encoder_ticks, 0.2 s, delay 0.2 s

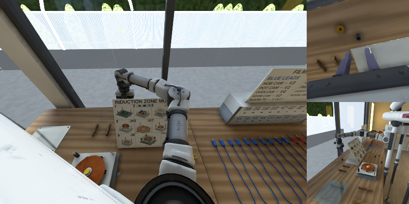R joints -8 95 -92 77 -76 94 57, 623 423 117, -15 -8 -98, 48 -88 0, 36. Torso joints 671. Base. Camera 245 36 628, 66 32 -68, 44 -90 0
1954,3129,996,2921,1182,3121,2692,36,671,0,0,2048

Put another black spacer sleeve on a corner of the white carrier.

1944,3150,949,2918,1218,3086,2682,36,671,0,0,2048
